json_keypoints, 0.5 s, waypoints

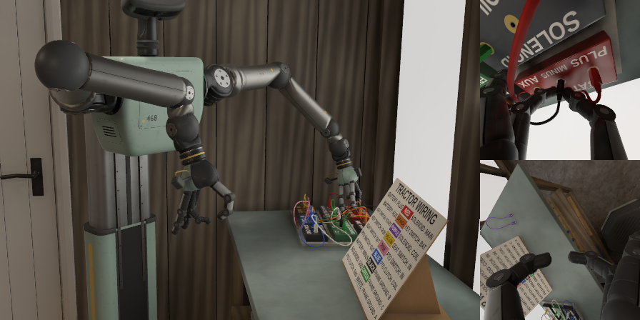R 456 -132 234, 36 10 -93, -89 -28 -37, 22, tips 0 -21 129, 23 100 131, 0 19 131, -23 101 131. L 318 760 68, 38 1 -93, -13 99 -4, 4, tips 0 12 143, 23 -78 145, 0 -10 146, -23 -79 145. Base. Camera 1290 -961 606, -66 73 -19, 74 68 1
{"right": {"points": [413.3, -143.9, 345.6, 474.9, -126.2, 242.0, 437.7, -137.7, 226.4], "thumb": [0.0, -20.8, 128.8], "index": [23.0, 100.0, 131.5], "middle": [0.0, 18.8, 130.9], "ring": [-23.0, 101.0, 130.7]}, "left": {"points": [272.5, 759.2, 178.7, 316.5, 772.2, 67.1, 319.6, 748.5, 68.2], "thumb": [0.0, 11.9, 143.4], "index": [23.0, -77.6, 145.4], "middle": [0.0, -9.8, 145.7], "ring": [-23.0, -79.5, 144.7]}, "base": [0.0, 0.0, 0.000]}

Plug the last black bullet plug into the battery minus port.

{"right": {"points": [414.3, -141.6, 346.2, 476.4, -123.8, 242.7, 438.2, -135.7, 226.7], "thumb": [0.0, -20.5, 128.6], "index": [23.0, 103.2, 128.3], "middle": [0.0, 18.5, 130.9], "ring": [-23.0, 103.5, 129.0]}, "left": {"points": [272.5, 761.1, 177.4, 316.3, 770.5, 65.6, 318.9, 750.8, 66.7], "thumb": [0.0, -13.4, 128.5], "index": [23.0, -77.5, 145.5], "middle": [0.0, 27.6, 120.0], "ring": [-23.0, -79.1, 144.9]}, "base": [0.0, 0.2, -0.001]}
